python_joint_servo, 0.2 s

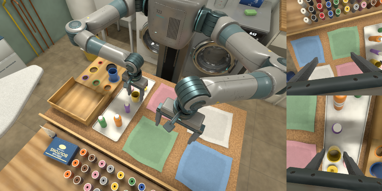R joints 88 14 -93 108 -93 88 -86, 508 26 841, 0 0 -100, 0 -100 0, 70. L joints 103 44 -91 88 99 -99 44, 658 308 1003, 0 0 -100, 0 -100 0, 128. Torso joints 619. Base. Camera 921 319 1585, -49 -29 -82, -53 85 2
right.servo_j([1.535, 0.248, -1.617, 1.883, -1.624, 1.528, -1.502])
right.gripper.move(0.070)
left.servo_j([1.803, 0.770, -1.589, 1.528, 1.730, -1.719, 0.769])
left.gripper.move(0.128)
torso.move(0.619)
base.move(0.000, 0.000, 0.000)

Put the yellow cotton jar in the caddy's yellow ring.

right.servo_j([1.536, 0.248, -1.617, 1.882, -1.622, 1.529, -1.503])
right.gripper.move(0.066)
